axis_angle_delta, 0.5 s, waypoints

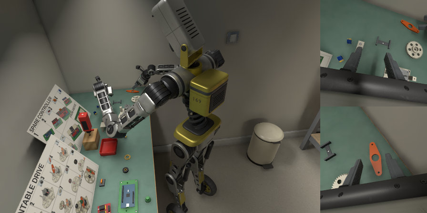R 622 -64 61, 62 35 -71, 49 -87 0, 52. L 571 214 137, 55 -39 -74, -58 -82 0, 52. Base. Camera -508 727 902, 58 -53 -61, -71 -70 -6

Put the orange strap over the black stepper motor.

right position: 2.4 1.3 -4.3; rotation: -0.12 0.04 0.99 2.4
left position: 0.0 0.0 0.0
